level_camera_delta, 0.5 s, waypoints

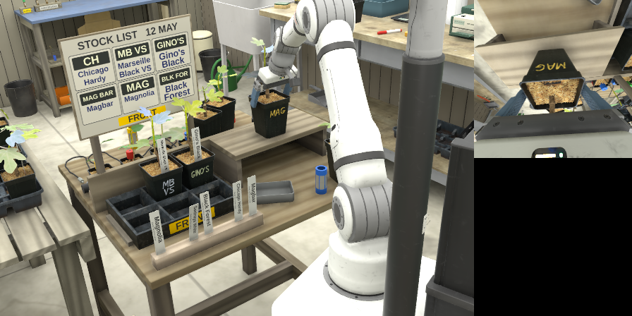R 64 584 1539, -23 89 38, -86 0 -52, 110. Base. Camera 822, -3 45 89, 100 7 0

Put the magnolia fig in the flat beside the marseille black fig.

R500500500500499500493 B501500500
